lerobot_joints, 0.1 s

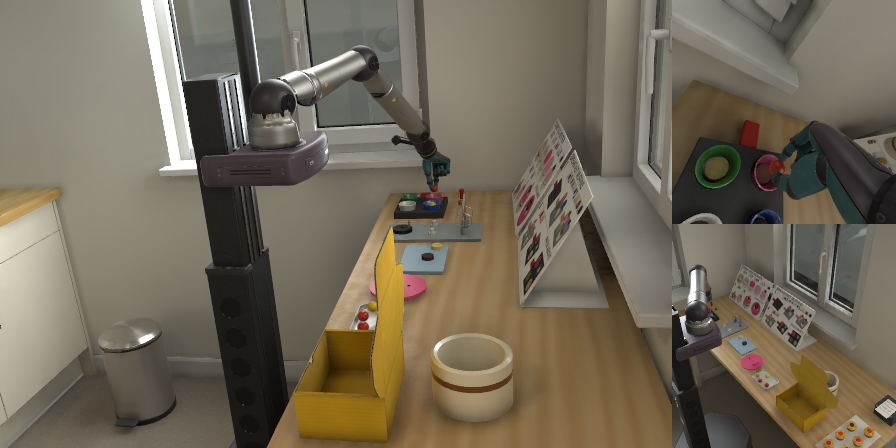R joints -65 82 -1 52 26 10 -30, 342 654 82, 0 0 -100, 33 94 0, 7, tips 15 30 125, 16 61 126, 6 44 68, -10 41 61, -21 40 55. Torso joints 911. Base. Camera 692 -1524 719, -30 90 -32, 96 28 -10
{"j1.pos": -64.8, "j2.pos": 81.9, "j3.pos": -0.8, "j4.pos": 52.3, "j5.pos": 26.3, "j6.pos": 9.7, "j7.pos": -30.4, "grip.pos": 8, "thumb_x.pos": 14.8, "thumb_y.pos": 30.0, "thumb_z.pos": 124.6, "index_x.pos": 15.6, "index_y.pos": 60.8, "index_z.pos": 126.2, "middle_x.pos": 6.3, "middle_y.pos": 43.9, "middle_z.pos": 68.3, "ring_x.pos": -10.3, "ring_y.pos": 40.9, "ring_z.pos": 60.6, "little_x.pos": -21.4, "little_y.pos": 40.5, "little_z.pos": 55.0, "t1.pos": 910.8, "forward.pos": 0.0, "left.pos": 0.0, "turn_left.pos": 0.0}

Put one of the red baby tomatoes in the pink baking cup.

{"j1.pos": -64.7, "j2.pos": 85.5, "j3.pos": -0.6, "j4.pos": 49.0, "j5.pos": 26.2, "j6.pos": 9.5, "j7.pos": -30.4, "grip.pos": 0, "thumb_x.pos": 15.1, "thumb_y.pos": 35.7, "thumb_z.pos": 123.4, "index_x.pos": 16.3, "index_y.pos": 56.1, "index_z.pos": 124.2, "middle_x.pos": 6.2, "middle_y.pos": 43.8, "middle_z.pos": 68.5, "ring_x.pos": -10.5, "ring_y.pos": 41.1, "ring_z.pos": 60.3, "little_x.pos": -20.5, "little_y.pos": 39.6, "little_z.pos": 55.5, "t1.pos": 910.8, "forward.pos": 0.0, "left.pos": -0.1, "turn_left.pos": 0.0}
